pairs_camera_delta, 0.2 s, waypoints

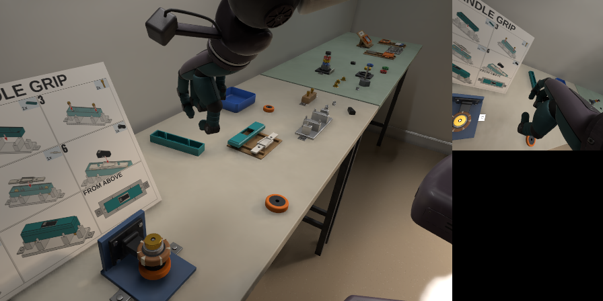R -44 -39 517, -6 85 52, -51 -47 72, 18, tips 17 24 106, 17 71 107, 6 43 74, -10 40 66, -22 39 60. Base. Camera 1263, 7 -85 -52

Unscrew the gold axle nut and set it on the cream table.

position x=-31 y=+38 z=-47 rotation rx=-0.1 ry=+0.6 rz=+0.4 grip=+1 thumb thumb_x=+0 thumb_y=+0 thumb_z=+0 index index_x=+0 index_y=+0 index_z=+0 middle middle_x=+1 middle_y=+0 middle_z=+0 ring ring_x=+0 ring_y=+0 ring_z=+1 little little_x=+0 little_y=+0 little_z=+0
